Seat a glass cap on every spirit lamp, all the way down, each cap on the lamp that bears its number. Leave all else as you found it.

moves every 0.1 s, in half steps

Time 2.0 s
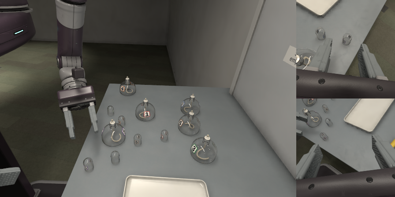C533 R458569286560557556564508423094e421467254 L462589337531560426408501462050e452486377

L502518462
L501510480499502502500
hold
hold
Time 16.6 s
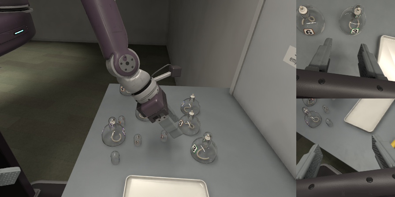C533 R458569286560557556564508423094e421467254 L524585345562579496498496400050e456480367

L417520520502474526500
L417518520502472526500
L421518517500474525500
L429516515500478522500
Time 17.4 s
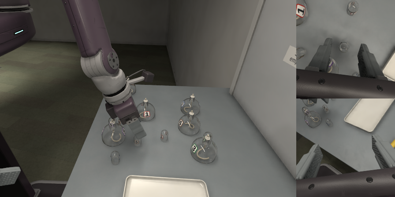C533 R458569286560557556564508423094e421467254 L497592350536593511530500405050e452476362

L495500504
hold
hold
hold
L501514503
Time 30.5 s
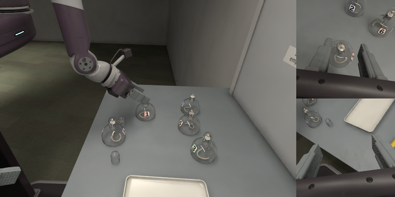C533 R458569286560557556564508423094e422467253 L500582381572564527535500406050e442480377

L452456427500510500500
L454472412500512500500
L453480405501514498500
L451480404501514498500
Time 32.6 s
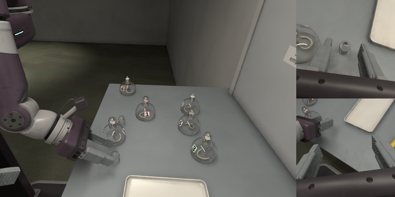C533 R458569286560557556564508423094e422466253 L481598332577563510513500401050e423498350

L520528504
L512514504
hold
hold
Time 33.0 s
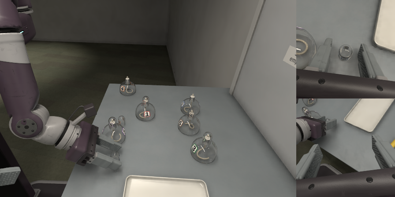C533 R458569286560557556564508423094e422467253 L484602333577563510512500401050e425502351

L497498501500500500460
L497498501500500500460
L499498502500500500460
L499498502500500500477
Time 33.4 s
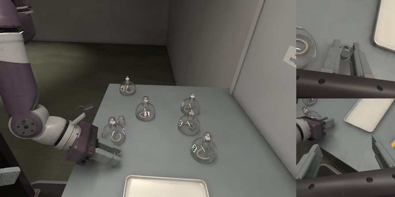C533 R458569286560557556564508423094e422467253 L484602333577563510512500401023e425502350

L498496504
L503478508
L509454514
L519432528
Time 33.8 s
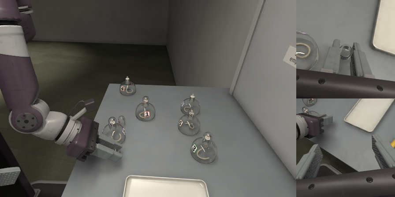C533 R458569286560557556564508423094e422467253 L485598334577563509512500401023e425498351

L533422545501500498500
L549432562
L560452575500502500500
L565470582
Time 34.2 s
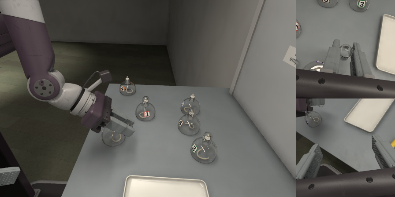C533 R458569286560557556564508423094e422467253 L493586343577563509511500401023e432484361

L570480587
L568486586501502498500e549490557
L568486586
L568486586501502498500
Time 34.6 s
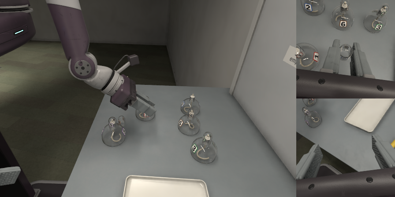C533 R458569286560557556564508423094e422467253 L508582361577563507509500400023e442481374

L570486587
L568486586498502499500
L566486585
L562486580500502500500
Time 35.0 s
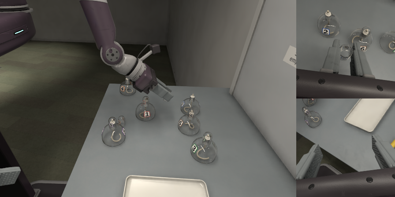C533 R458569286560557556564508423094e422467253 L524579382578563506508500400023e449481388

L557486573501502498500
L542490554501502498500
L525494534
L511494517
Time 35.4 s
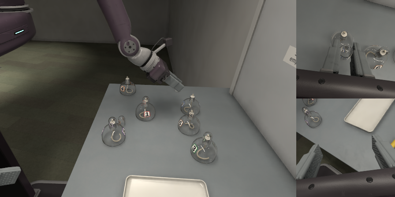C533 R458569286560557556564508423094e422467253 L534578394578563505506501400023e453482397

hold
hold
hold
hold
L517502502
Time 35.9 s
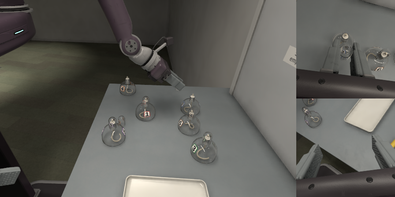C533 R458569286560557556564508423094e422467253 L534577394578562505506501400023e453482397

L537504503
L549506506
L552506505
L547512505
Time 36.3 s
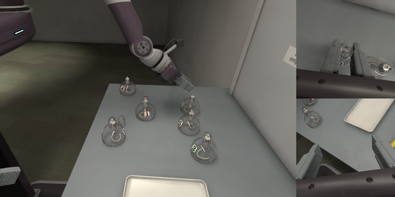C533 R458569286560557556564508423094e422467253 L544579395578563506507501400023e457487398

L537518503
L519522503
L504524502
L496522503
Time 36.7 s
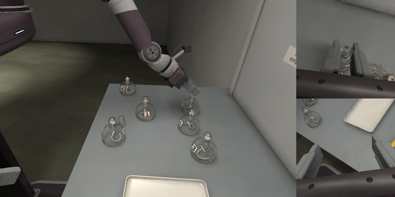C533 R458569286560557556564508423094e422467253 L549584395578563505506501400023e460494398

L497520501
L499518502
L499518502
L496518503
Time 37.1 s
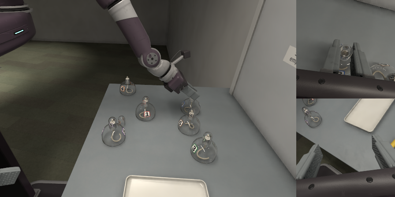C533 R458569286560557556564508423094e422467253 L550588395578562505506501400023e460499398

L496516503
L497508501
hold
hold
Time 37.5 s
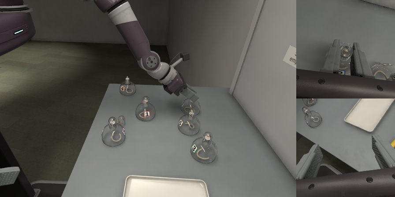C533 R458569286560557556564508423094e422467253 L549590395578562506507501400023e460501398

L496506503
hold
L496506503499500502527
hold
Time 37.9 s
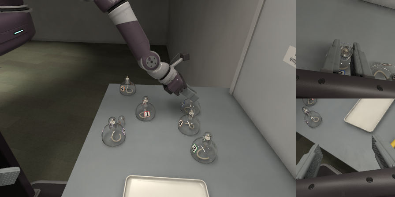C533 R458569286560557556564508423094e422467253 L549590395578562505507500400028e460501398

hold
hold
L495492502
L487474500501502498500
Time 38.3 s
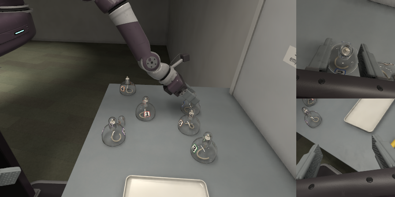C533 R458569286560557556564508423094e422467253 L549591395578563505507500400050e460501398

Re498500508 L476454499503508499500
L462450498507518499500
L454458498513528498500
L451468494516536495500
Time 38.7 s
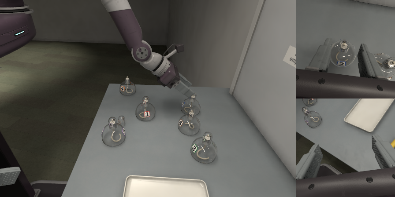C533 R458569286560557556564508423094e421467254 L542581394579561499495506400050e455490400

L452478493516538495500
Re501500503 L452486493514536496500e494468520
L451490494512536495500
L447492493505534496500
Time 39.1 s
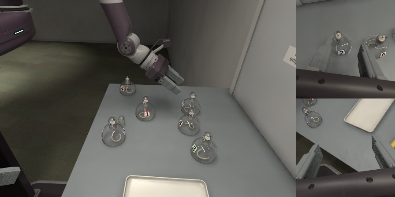C533 R458569286560557556564508423094e421467254 L532578392579559485469518406050e452483404

L443494492500532496500
L438488490496534495500
L430488488494538494500
L422488488490538497500
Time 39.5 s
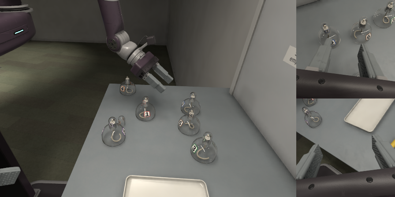C533 R458569286560557556564508423094e421467254 L519576390575556465448518417050e455477410

L417488490487536500500
L411490489481536501500
L409494488479536505500
L412502487480534508500
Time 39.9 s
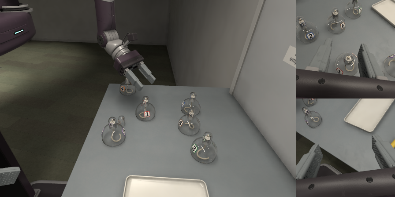C533 R458569286560557556564508423094e421467254 L501574387563552442429509431050e456476420

Re499500502 L409518488482536509500e519532553
L411536489484536505500
L416556492488534501500
L429564494494530499500
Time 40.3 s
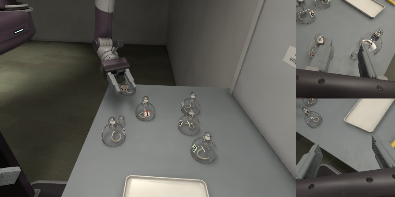C533 R458569286560557556564508423094e421467254 L483582385544547424413500450050e459486430

L449554498496522498500
L469534499498514499500
L485516499
hold
